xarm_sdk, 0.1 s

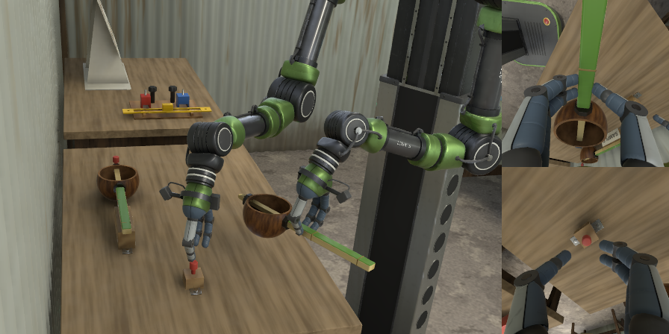R 633 -91 98, 0 0 -100, -87 -50 0, 41, tips 0 -30 145, 12 28 147, -12 28 146. L 442 48 141, 2 -10 -100, 100 0 2, 15, tips 0 16 144, 12 -16 146, -12 -16 146. Base. Camera 1388 734 798, -68 -61 -41, -69 72 7
right.set_servo_cartesian([633.2, -90.8, 98.2, 179.9, 0.0, -60.1])
right.set_gripper_position(280)
right.move_thumb(0.0, -30.1, 145.4)
right.move_index(11.5, 28.5, 146.7)
right.move_middle(-11.5, 28.5, 146.2)
left.set_servo_cartesian([442.2, 48.0, 140.6, 179.0, 5.6, 89.8])
left.set_gripper_position(102)
left.move_thumb(0.0, 16.4, 143.8)
left.move_index(11.5, -15.9, 145.7)
left.move_middle(-11.5, -15.9, 145.9)
base.move(0.0, 0.0, 0.0)

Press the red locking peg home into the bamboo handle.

right.set_servo_cartesian([634.7, -93.9, 89.5, 179.9, 0.1, -59.9])
right.set_gripper_position(281)
right.move_thumb(0.0, -30.2, 145.4)
right.move_index(11.5, 28.6, 146.2)
right.move_middle(-11.5, 28.6, 146.1)
left.set_servo_cartesian([442.3, 47.9, 141.2, 179.0, 5.9, 89.8])
left.set_gripper_position(5)
left.move_thumb(0.0, -13.6, 126.8)
left.move_index(11.5, 10.1, 133.8)
left.move_middle(-11.5, 12.1, 130.9)
base.move(0.0, 0.1, 0.0)
